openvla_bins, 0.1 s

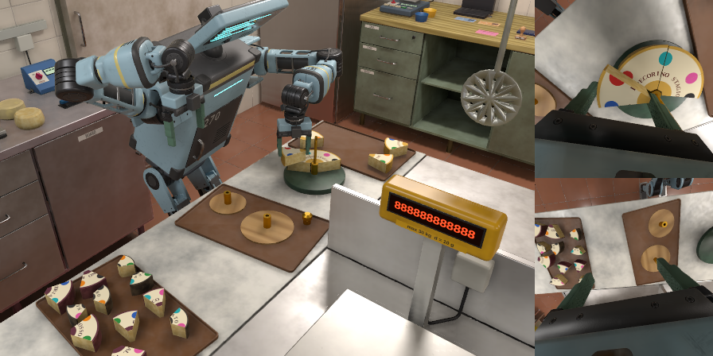R -215 -122 1373, 1 84 54, 53 -46 71, 110. L 91 -92 1793, 1 84 55, 99 -8 11, 85. Base. Camera 1003, -1 -84 -54

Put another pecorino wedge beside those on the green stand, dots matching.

128 128 128 128 128 128 255 127 130 127 128 128 128 189 128 128 128
